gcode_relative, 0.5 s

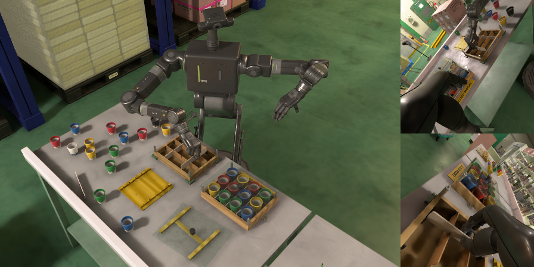R 488 -23 907, 17 0 -99, 57 82 9, 0, tips 14 40 124, 24 53 125, 6 53 125, -10 43 56, -22 42 51. L 353 400 1117, 0 0 -100, -50 87 0, 96, tips 15 12 123, 21 -106 124, 4 -106 125, -13 -107 122, -28 -104 102. Base. Camera 1808 300 2265, -73 -16 -66, -18 98 -4

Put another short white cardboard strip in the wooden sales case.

T1 G91 G1 X-0.5 Y0.4 Z-9.7
T1 M100 (ring) 0.1 -0.1 -1.2
T2 G91 G1 X-0.3 Y0.0 Z0.1
